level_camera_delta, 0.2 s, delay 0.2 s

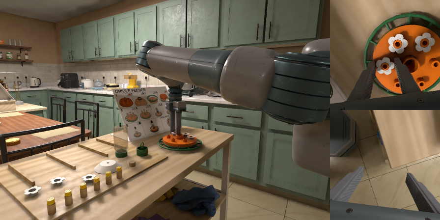R 424 147 1097, -21 97 -11, -46 0 89, 97. L 53 286 995, 0 100 0, 47 0 -88, 43. Base. Camera 1154, 0 17 99, 100 0 0

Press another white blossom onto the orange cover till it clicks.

R500500500500500500500 L500490500500500500500 B500500500
